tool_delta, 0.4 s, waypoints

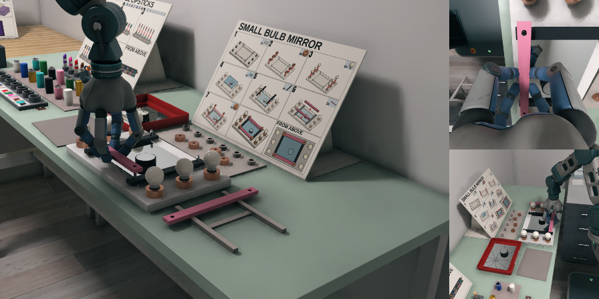R -218 442 1040, 0 100 0, 99 0 -10, 28, tips 0 -23 156, 24 0 157, 0 24 156, -23 0 156. Camera 501, 1 38 92, 100 -4 0

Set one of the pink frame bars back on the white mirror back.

R500500510500500500486t500513494i479499489m501482491r520499490
